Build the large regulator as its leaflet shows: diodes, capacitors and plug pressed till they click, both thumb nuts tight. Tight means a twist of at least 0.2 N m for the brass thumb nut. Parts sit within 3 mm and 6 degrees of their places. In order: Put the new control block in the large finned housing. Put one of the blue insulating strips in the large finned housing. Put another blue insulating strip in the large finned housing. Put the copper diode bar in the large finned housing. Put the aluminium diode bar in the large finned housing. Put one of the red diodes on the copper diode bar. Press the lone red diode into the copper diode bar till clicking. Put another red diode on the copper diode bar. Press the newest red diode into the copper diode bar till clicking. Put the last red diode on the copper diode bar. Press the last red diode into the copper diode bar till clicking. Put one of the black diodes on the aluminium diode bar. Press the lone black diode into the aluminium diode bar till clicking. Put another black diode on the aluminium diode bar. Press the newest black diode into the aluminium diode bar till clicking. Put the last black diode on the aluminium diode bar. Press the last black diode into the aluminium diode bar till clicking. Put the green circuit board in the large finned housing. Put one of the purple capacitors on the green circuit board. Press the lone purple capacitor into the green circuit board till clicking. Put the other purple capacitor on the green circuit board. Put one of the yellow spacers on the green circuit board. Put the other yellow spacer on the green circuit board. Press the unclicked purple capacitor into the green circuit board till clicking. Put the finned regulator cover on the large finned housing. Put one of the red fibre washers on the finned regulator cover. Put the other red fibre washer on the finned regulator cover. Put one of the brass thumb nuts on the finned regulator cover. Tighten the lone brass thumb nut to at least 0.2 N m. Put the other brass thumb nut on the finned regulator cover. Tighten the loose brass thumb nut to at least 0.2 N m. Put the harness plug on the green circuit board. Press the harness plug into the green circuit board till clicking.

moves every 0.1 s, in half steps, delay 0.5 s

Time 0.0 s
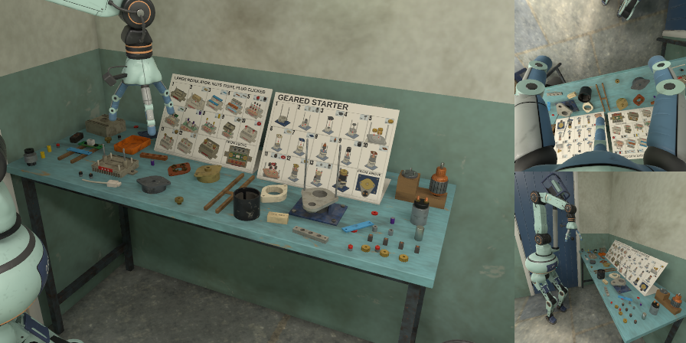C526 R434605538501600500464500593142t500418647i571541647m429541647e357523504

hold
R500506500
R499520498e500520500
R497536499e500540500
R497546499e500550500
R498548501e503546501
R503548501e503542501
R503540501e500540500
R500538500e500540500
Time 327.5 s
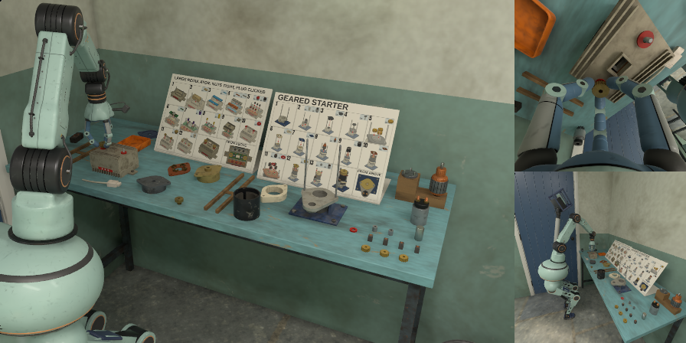C526 R370671656501600500474500403023t500481647i517510648m482510648e374560584

R500498500500556500500i480492489m518487489
R500498500500556500500i479495489m517485489
R500498500500550500500
R500498500500532500500t500515493i474497487m516480487
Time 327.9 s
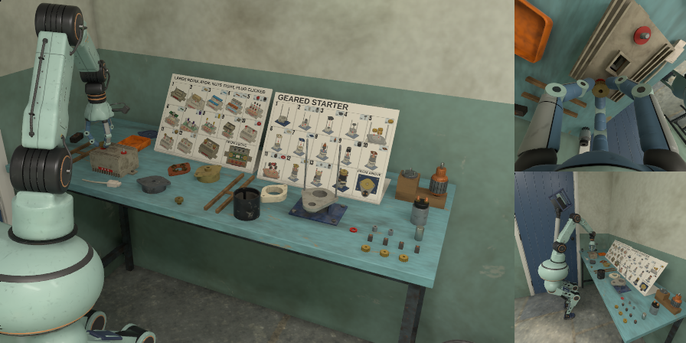C526 R370671656501600500462500407020t500482646i516508647m485510647e374560584

R500498500500512500500t500517491i471498485m517477484
Rt500519490i469498483m519474482
Ri468499483
Ri468500483m518473482
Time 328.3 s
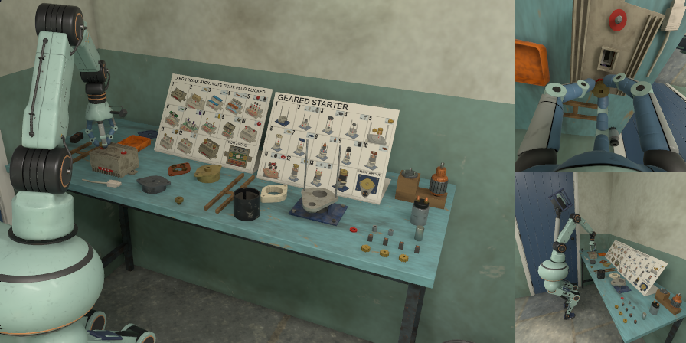C526 R370671656500600500428500430019t500483645i518503646m488513646e375560585

Ri468501483m518472482
R500498500500514500500
R500498500500536500500t501518490i467502483m517471482
R500498500502552499500t501518490i467503483m516470481
R498498501502558499500t501518490i467505483m516468481
R498498501500558500500t501518490i467507484m515466481
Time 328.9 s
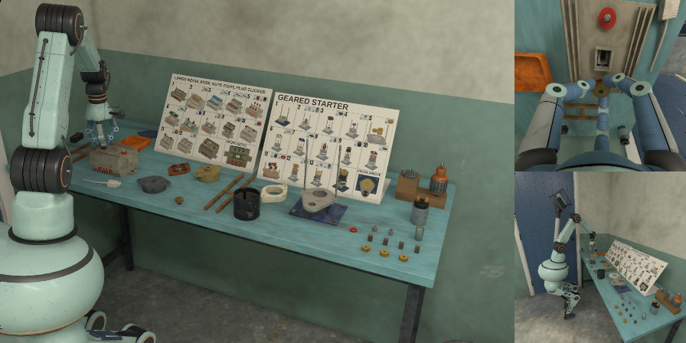C526 R370671656500600500422500437019t500484645i517502646m488514646e375560585

R498498501500558500500t501519490
R498498501500546500500t501519490
R499498506500524500500t501519490i469509485
R501498509t501520489i473504485
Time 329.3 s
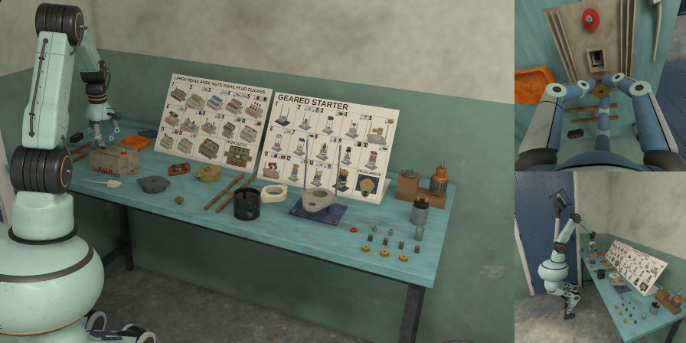C526 R370671656500600500411500455019t500484645i517501645m489515646e375560584

Rt501520489i475500486
Rt501520489
R501498509502514499500t501520489i474500486
R501498509502536499500t501520489
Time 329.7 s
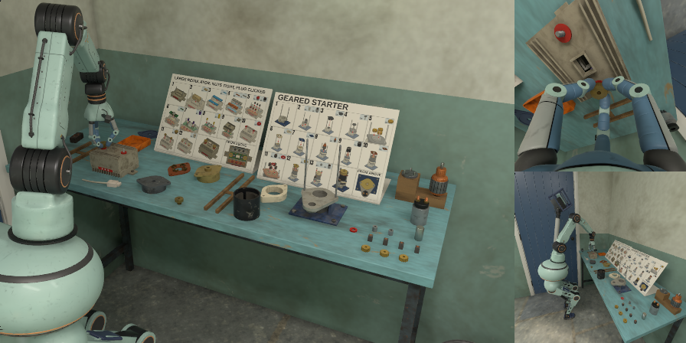C526 R369671654500600500400500494017t500483646i512507645m489515646e375560584

R503498508502552499500t501520489
R504498509503558501500t501520489
R506498506501558502500t501522488i486489490m511466482
R504500500500558500500t501522488i496481493m512472484
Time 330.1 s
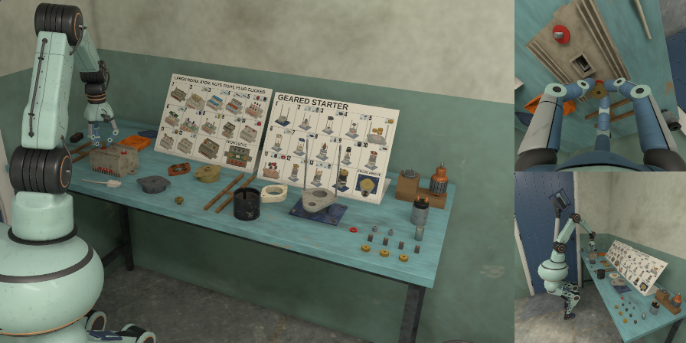C526 R369671654500600499400500496018t500483646i512508645m489515646e375560584

R500500496500544500500t501523487i500483496m517484486
R495500496500520500500t500519490i501483497m519506493
hold
hold
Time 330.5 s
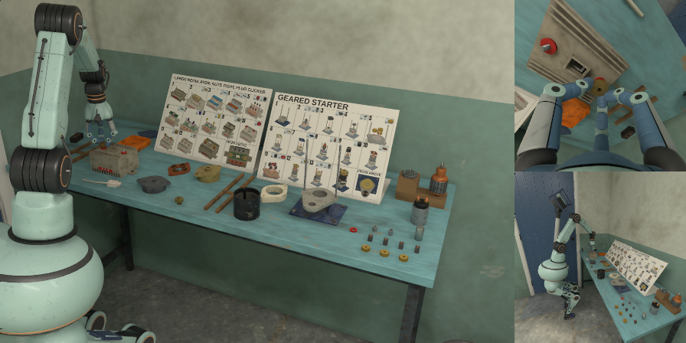C526 R369671656500600501405500532018t500481646i494516638m488509646e374560584

Rt500521489i498481495m520504492
R494502494497514499500
R494502494497538499500
R492502495498554501500t500522488i499484496m521503491
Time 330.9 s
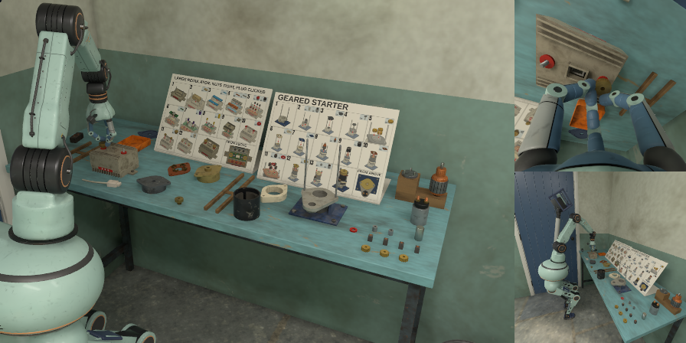C526 R370671656500600501416500555014t500485646i491512636m492489638e375560584

R491502497500558500500m521502490
R489504498500544500500
R488504496498522501500t500522487m521502489
Rt500501500i514499511m502514507
hold
